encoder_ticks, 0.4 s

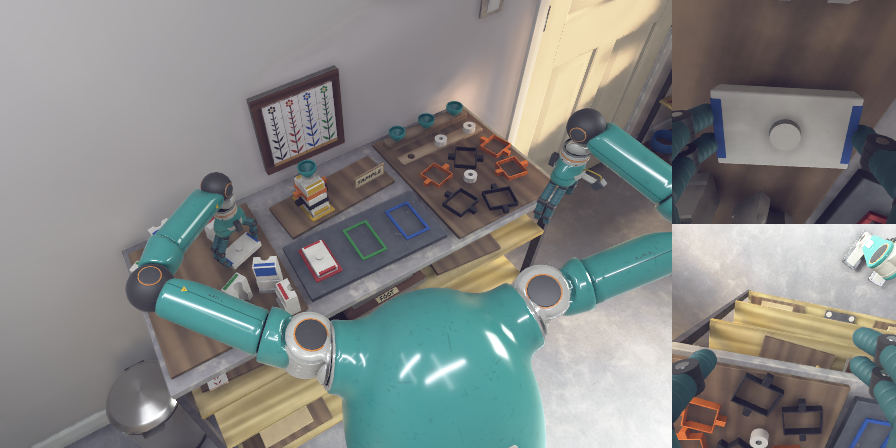R joints 138 119 -82 121 116 -108 -87, 342 -407 181, 1 0 -100, -53 85 -1, 99, tips 0 -59 145, 12 57 147, -12 57 147. L joints 122 93 -93 100 -75 84 -20, 502 378 55, 0 0 -100, 62 -78 0, 95, tips 0 57 146, 12 -55 147, -12 -55 146. Torso joints 374. Base. Camera -364 192 1117, 64 -6 -77, -19 -98 -8
3616,3397,1110,3427,3364,819,1060,99,0,-59,145,12,57,147,-12,57,147,3438,3108,985,3191,1193,3005,1825,95,0,57,146,12,-55,147,-12,-55,146,374,0,0,2048

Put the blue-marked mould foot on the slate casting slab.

3616,3398,1110,3427,3364,819,1060,99,0,-59,145,12,57,147,-12,57,147,3485,3063,1020,3209,1218,3060,1992,81,0,32,145,12,-35,147,-12,-35,146,374,0,0,2048
